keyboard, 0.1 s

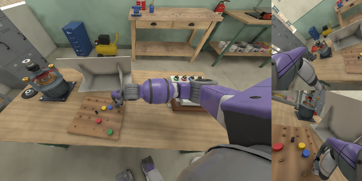R -122 518 283, -12 99 -11, -68 0 74, 2, tips 18 33 107, 19 57 109, 7 43 66, -10 41 59. L -455 138 8, 0 100 0, 41 0 -91, 96, tips 15 12 123, 21 -106 124, 4 -106 125, -12 -107 122. Base. Head -24 53. Camera 567, 0 80 60, 100 0 0

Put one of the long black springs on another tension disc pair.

R> r1 x2 middle 0 1 -1
